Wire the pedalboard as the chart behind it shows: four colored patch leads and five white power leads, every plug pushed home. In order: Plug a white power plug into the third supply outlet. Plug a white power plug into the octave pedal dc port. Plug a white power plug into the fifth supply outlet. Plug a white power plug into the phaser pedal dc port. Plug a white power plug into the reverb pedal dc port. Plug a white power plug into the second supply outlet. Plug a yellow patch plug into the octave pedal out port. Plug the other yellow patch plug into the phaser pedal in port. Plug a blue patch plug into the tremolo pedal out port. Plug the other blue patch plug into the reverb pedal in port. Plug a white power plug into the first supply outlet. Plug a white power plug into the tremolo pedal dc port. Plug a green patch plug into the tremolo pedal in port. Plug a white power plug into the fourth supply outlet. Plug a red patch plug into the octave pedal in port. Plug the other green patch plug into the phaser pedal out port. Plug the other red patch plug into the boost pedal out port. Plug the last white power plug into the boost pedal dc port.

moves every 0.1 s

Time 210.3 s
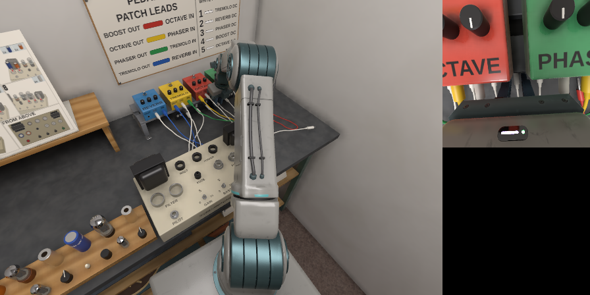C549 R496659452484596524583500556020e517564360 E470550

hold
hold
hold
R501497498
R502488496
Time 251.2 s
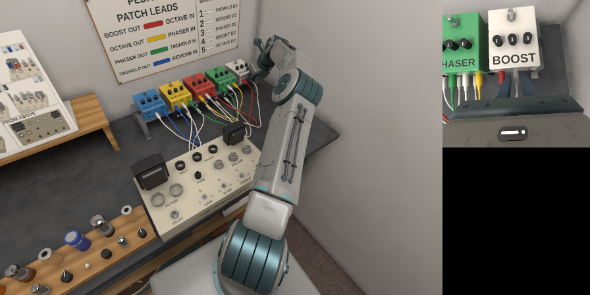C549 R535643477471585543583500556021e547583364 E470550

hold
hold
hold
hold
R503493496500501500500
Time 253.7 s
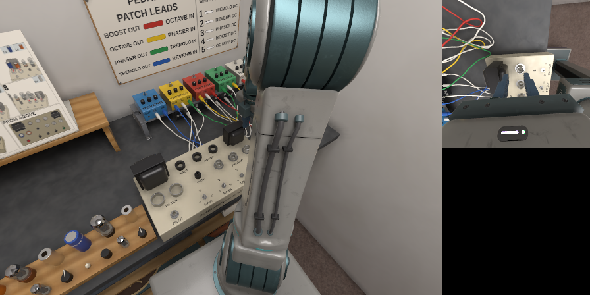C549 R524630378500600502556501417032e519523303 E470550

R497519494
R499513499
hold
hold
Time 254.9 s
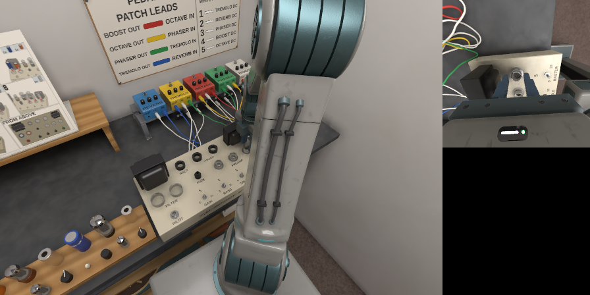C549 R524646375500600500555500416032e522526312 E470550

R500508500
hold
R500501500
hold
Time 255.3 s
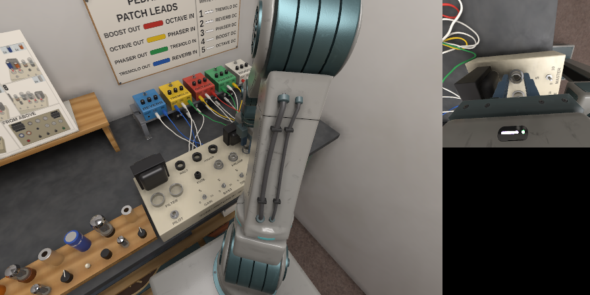C549 R524648375500600500555500417032e522527314 E470550

hold
R500501500
R500503499500500499500
R500505499
R499506499
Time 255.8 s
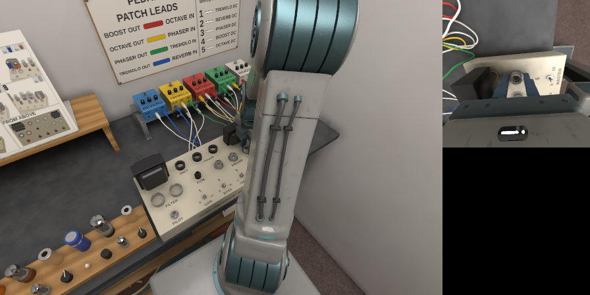C549 R524649375500600500555500417032e522527315 E470550

R500506500
R500505500
R500500500
hold
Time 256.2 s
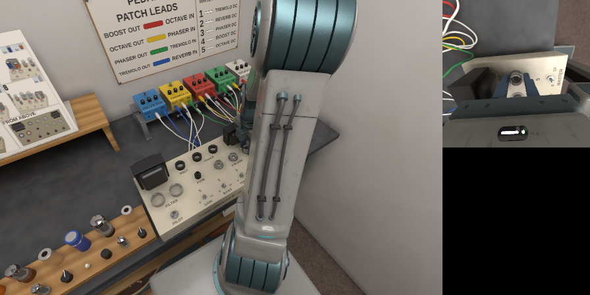C549 R524650375500600500555500417033e522527315 E470550

hold
hold
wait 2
R500500500500500500467
hold
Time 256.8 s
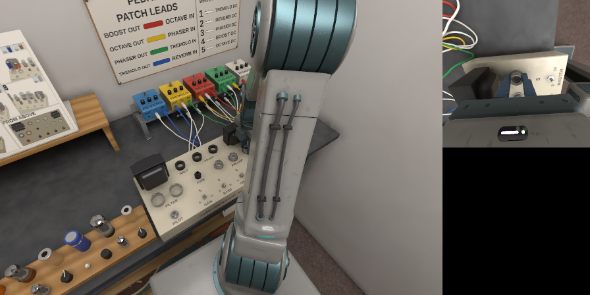C549 R524650375500600500555500417025e522527315 E470550

R500500500
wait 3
R499499502
R499497504
R497496506
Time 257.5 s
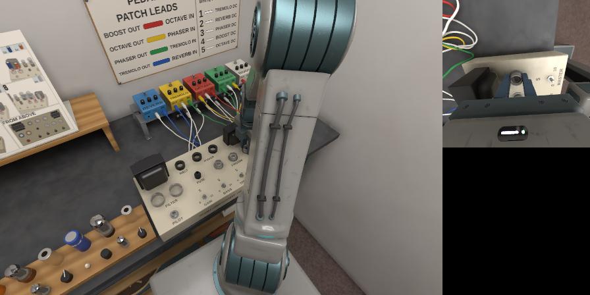C549 R523650375500600500555500417025e522527316 E470550

R496494509500499500500
R495494512
R493494516501498500500
R491495520502496500500
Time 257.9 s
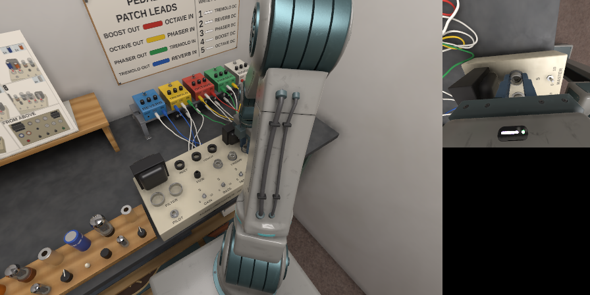C549 R523650377500600498556498417026e521528318 E470550

R489495524502495500500
R488495527503495500500
R486496529504494501500
R485496530504494501500
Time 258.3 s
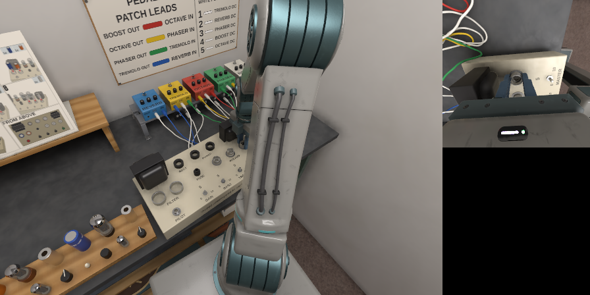C549 R520650382501600497562497422025e521529322 E470550

R484496531503494500500
R484497532504494501500
R484496532504494501500
R483496533505494502500
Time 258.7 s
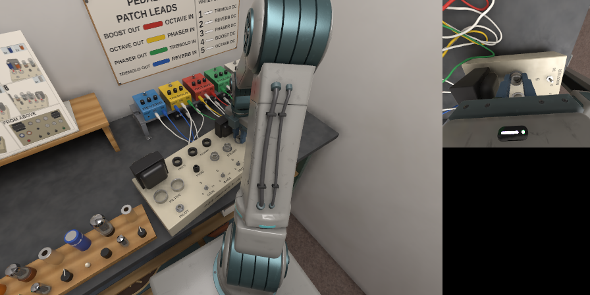C549 R517650389501600497568497427025e521532327 E470550

R485496531503494501500
R486496530503494501500
R486497530505495502500
R487497529505496501500
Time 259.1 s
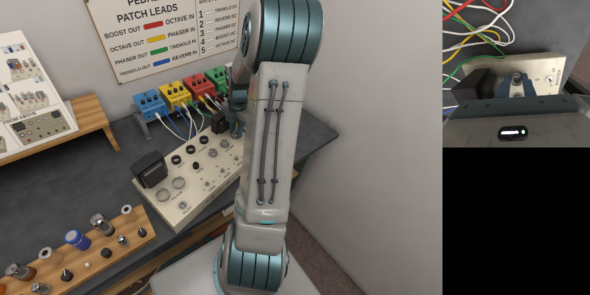C549 R515649395501600495573496432025e520535331 E470550

R488497527505496501500
R489497524505497501500
R490497523505498501500
R491498521505498501500
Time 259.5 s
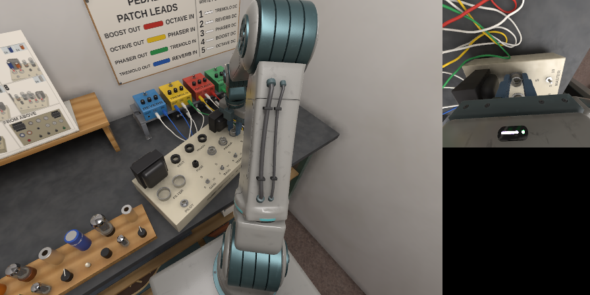C549 R513649398501600496576496435025e520536334 E470550

R492498518
hold
hold
R492498516
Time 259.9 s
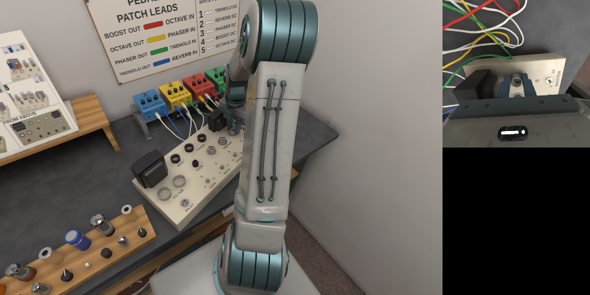C549 R513649399501600497576497435025e520536334 E470550

R491498518504499501500
R489498521504497501500
R487498522504497501500
R486498523504497500500
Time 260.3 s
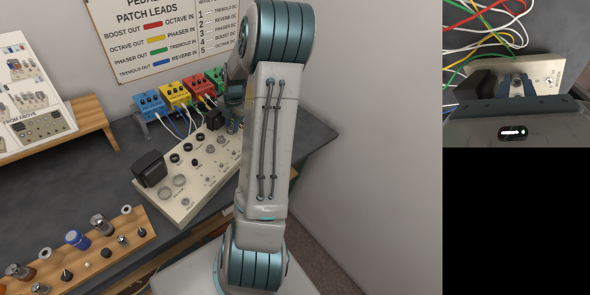C549 R511649402501600497579498438025e520537335 E470550

R486497523503497500500
R487497522504497500500
R487497522504497501500
R487497521503497501500
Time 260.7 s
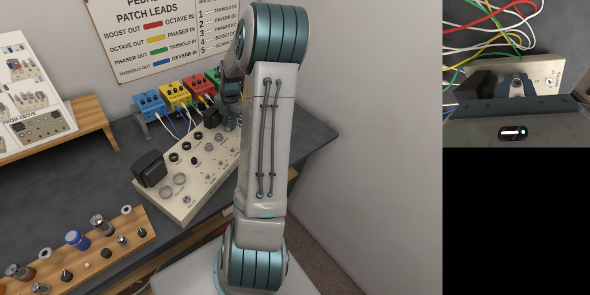C549 R509649405502600496581496442025e519539338 E470550

R487497521504497501500
R487497520
R489497517503499501500
R490497516504499501500
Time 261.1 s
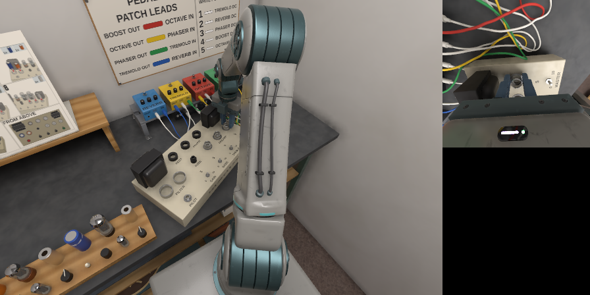C549 R507649407501600497583497444025e518540339 E470550

hold
hold
hold
R496499506
R499499502503500501510
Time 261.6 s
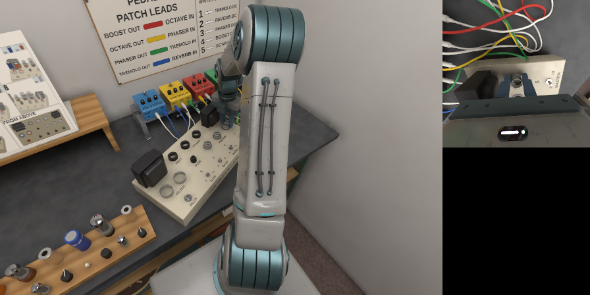C549 R507649407501600498583498445025e518540338 E470550

R499500501502500501507
R500500499501500500500
hold
R501500500
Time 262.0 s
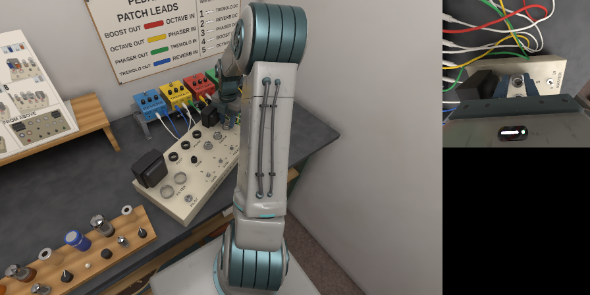C549 R507649407501600500584499445032e519539337 E470550

R501500501
R501498500
R500491500
R500481499e504494492
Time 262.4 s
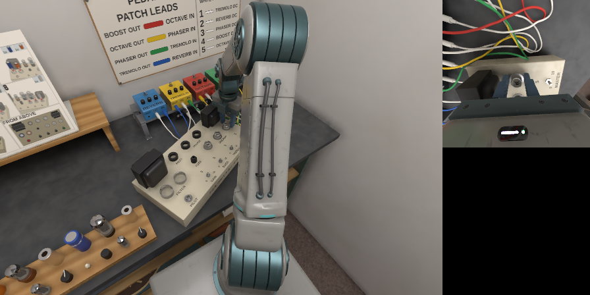C549 R507647407501600500583499445032e519538336 E470550

R500470499
R499462498
R494455494
R488454488500500500519
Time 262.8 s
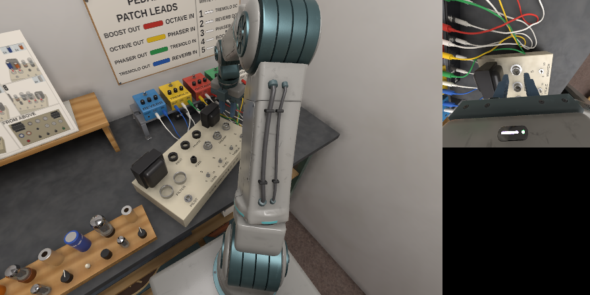C549 R506632406501600500583500445032e519533328 E470550

R475470476
R463490465500500501534
R458500460
R458501459500500500520
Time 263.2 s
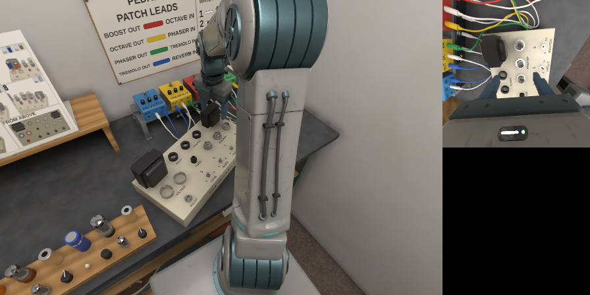C549 R492624392500600501583500445072e514527316 E470550

R458500459
R457500459
R458501459500501501500
R458501459
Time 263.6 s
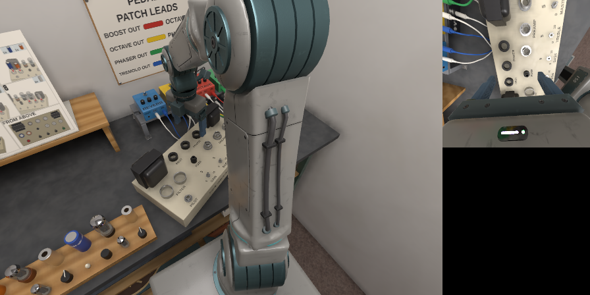C549 R474624374500600502583501444092e510524305 E470550

R458500460
R459500461
R463501464
R467501467500500501500
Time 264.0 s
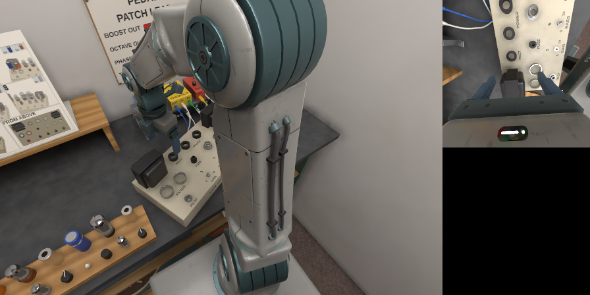C549 R456625358500600502583501444092e506523299 E470550

R472501473
R477502478
R485507486500500500500
R493511494
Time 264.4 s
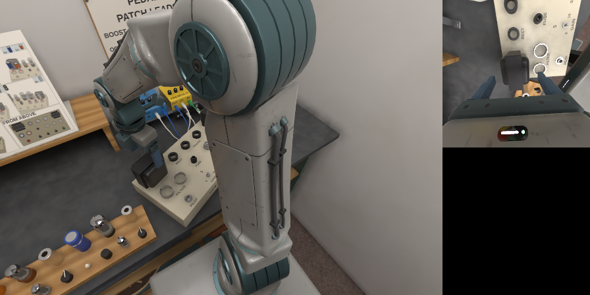C549 R446626348500600503583502444092e504523298 E470550

R497508498
hold
hold
R501500500
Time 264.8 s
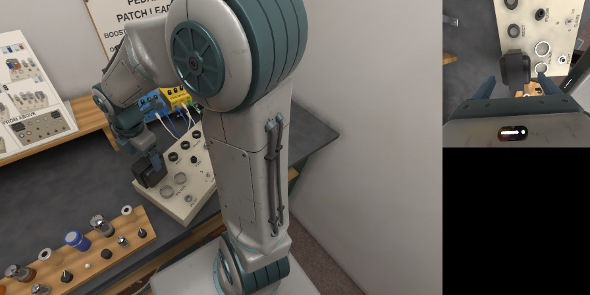C549 R445628347499600502583502444092e503523299 E470550

hold
hold
R500507500
R500514501e498503512
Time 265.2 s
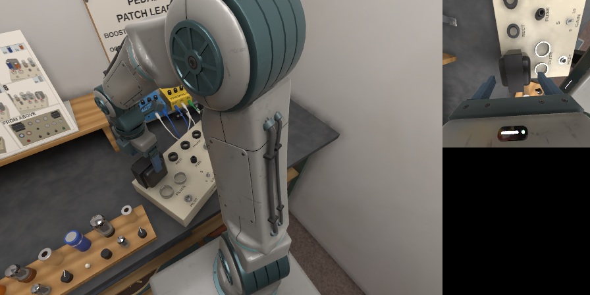C549 R445630347500600502583502444092e503523300 E470550

R499521501499500500500
R499524501
R499524501499500500500
R500522501499500500497
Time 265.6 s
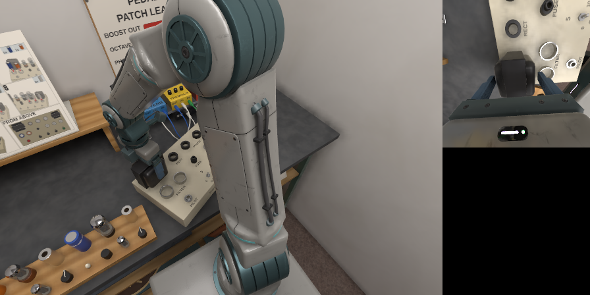C549 R445640348500600501583501444092e501525308 E470550

R500517500
R500512500
R500506500
hold
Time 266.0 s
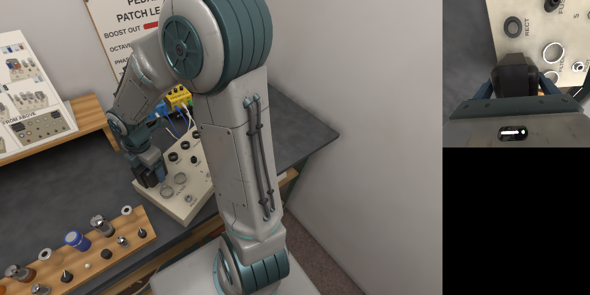C549 R445645348500600500583501444089e499527311 E470550

hold
R500500500500500500460
R500500500500500500460
R500500500500500500460
R500500500500500500490
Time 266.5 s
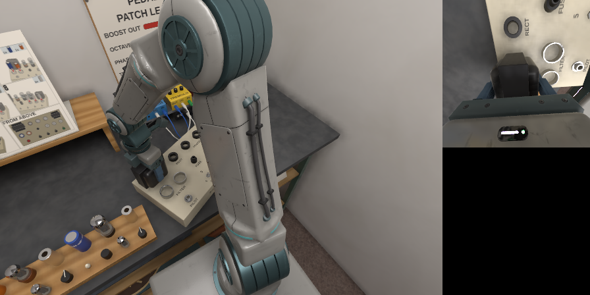C549 R445645348500600500583500444076e499527311 E470550

R500500500500500500490
R500500500500500500490
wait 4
R499499502
R498498504
R497496506
R495495509
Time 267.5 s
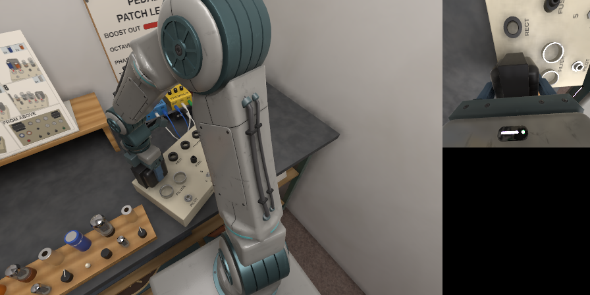C549 R445645348500600500583500444076e498527312 E470550

R493495512500501500500
R491495515
R488495519500503500500
R488495522500504500500
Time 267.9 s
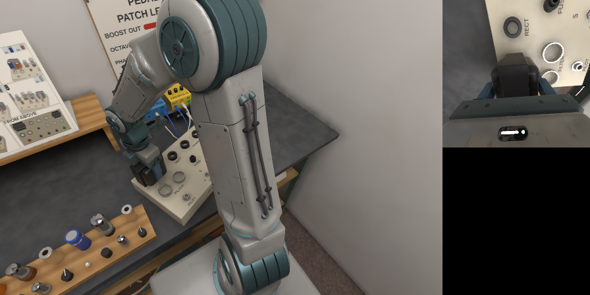C549 R443645351500600500581500442075e497528314 E470550

R487495525500504500500
R486495528500505500500
R486495530500505500500
R487496531500505500500
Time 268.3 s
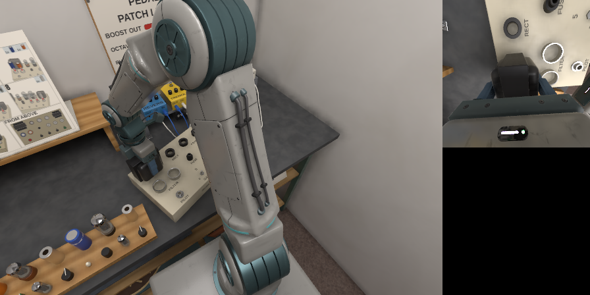C549 R440645356500600500577500436076e495530318 E470550

R487496532500505500500
R488496533501505500500
R488496533500506500500
R489496533501505500500
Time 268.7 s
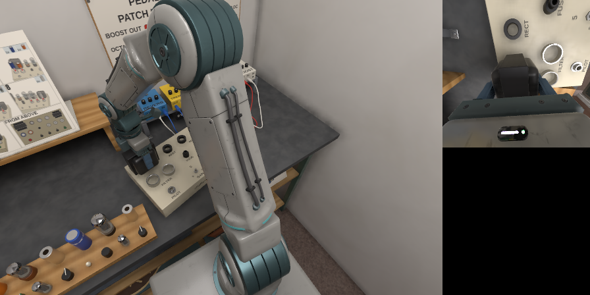C549 R435644362500600499570499429075e492533323 E470550

R490496532501505501500e497510515
R490496532501505500500
R489496532500505500500
R491497530501504501500
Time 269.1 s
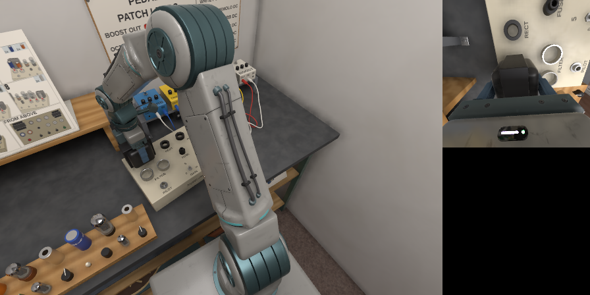C549 R431644369500600500564500423075e489536327 E470550

R492497527500503500500
R493497527500502500500
R495497523500501500500
R497497519500500500500
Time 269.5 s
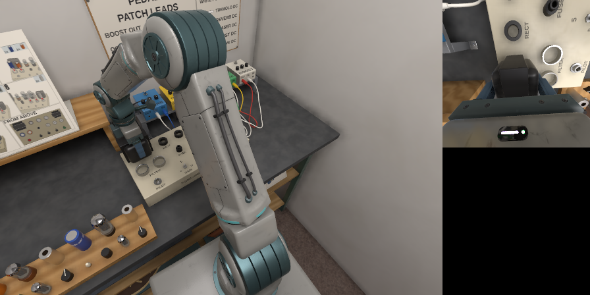C549 R428644373500600500559500419076e487538329 E470550

R498497517
hold
R499497514
hold
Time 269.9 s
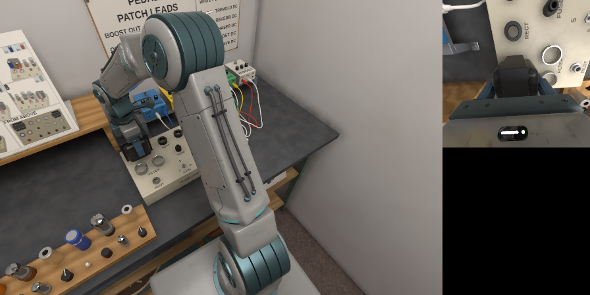C549 R428644374500600500558500419076e486539330 E470550

hold
R500498515
R500498517500499501500
R499498520
R500498522500500500500
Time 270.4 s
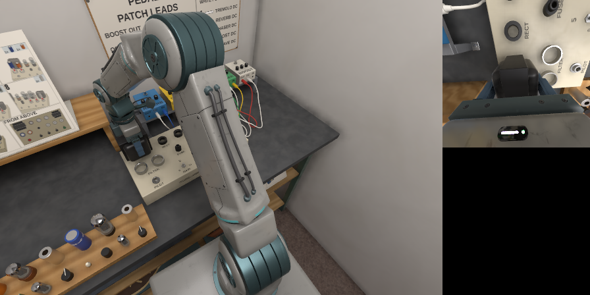C549 R427644375500600500557500418075e486539330 E470550

R500498523500500500500
R501498524501500500500
R502498524500500500500
R503498525500500500500
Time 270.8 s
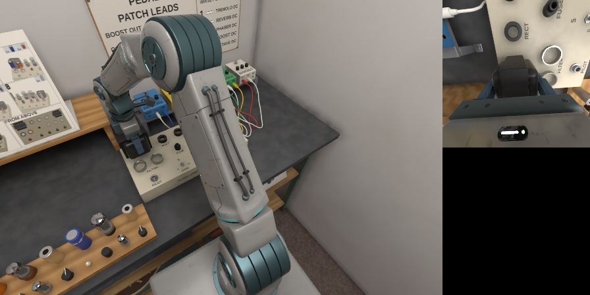C549 R427644378500600500554500416076e486540332 E470550

R503498525500500500500
R504498524500500500500
R505498524500500500500
R506498522
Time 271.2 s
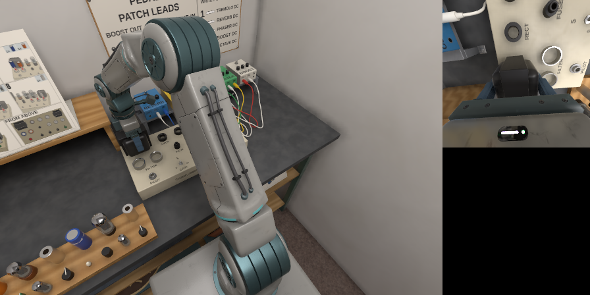C549 R427643380500600500552500415076e485541333 E470550

R506498521
hold
R507499519
R507499518
